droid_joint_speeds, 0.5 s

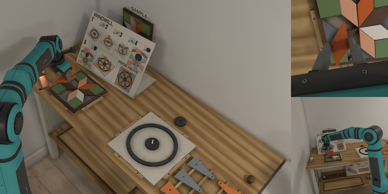R joints -51 5 102 -10 61 -138, 511 511 90, 24 6 -97, 22 -97 -1, 37. Camera 74 -638 1176, 45 54 -71, 81 -59 7

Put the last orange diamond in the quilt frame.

[0.01, -0.03, 0.14, -0.02, -0.11, 0.07, 0.72]
